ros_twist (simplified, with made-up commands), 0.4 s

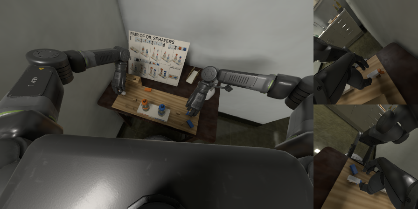R 311 -194 859, 1 1 -100, -92 39 0, 35, tips 15 22 124, 24 72 126, 6 72 125, -9 40 65, -21 39 59. L 439 269 846, 0 0 -100, 97 -26 0, 32, tips 15 -23 124, 23 -70 125, 6 -70 125, -10 -40 66, -21 -39 59. Base. Head 4 64. Camera 58 4 1427, 44 3 -90, 6 -100 0

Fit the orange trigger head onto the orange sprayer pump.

right_twist: {linear: {x: 0.000, y: -0.031, z: -0.020}, angular: {x: 0.01, y: 0.00, z: 0.23}}
right_gripper: {position: 0.031}
right_thumb: {thumb_x: 0.001, thumb_y: 0.004, thumb_z: 0.001}
right_index: {index_x: 0.000, index_y: -0.006, index_z: 0.001}
right_middle: {middle_x: 0.000, middle_y: -0.007, middle_z: 0.000}
right_ring: {ring_x: -0.003, ring_y: 0.001, ring_z: -0.002}
right_little: {little_x: -0.001, little_y: -0.001, little_z: -0.001}
left_twist: {linear: {x: 0.000, y: -0.001, z: 0.000}, angular: {x: 0.00, y: 0.00, z: 0.00}}
left_gripper: {position: 0.032}
left_thumb: {thumb_x: 0.000, thumb_y: 0.000, thumb_z: 0.000}
left_index: {index_x: 0.000, index_y: 0.000, index_z: 0.000}
left_middle: {middle_x: 0.000, middle_y: 0.000, middle_z: 0.000}
left_ring: {ring_x: 0.000, ring_y: 0.000, ring_z: 0.000}
left_little: {little_x: 0.000, little_y: 0.000, little_z: 0.000}
cmd_vel: {linear: {x: 0.000, y: 0.000}, angular: {z: 0.000}}
head: {pan: 0.00, tilt: 0.00}
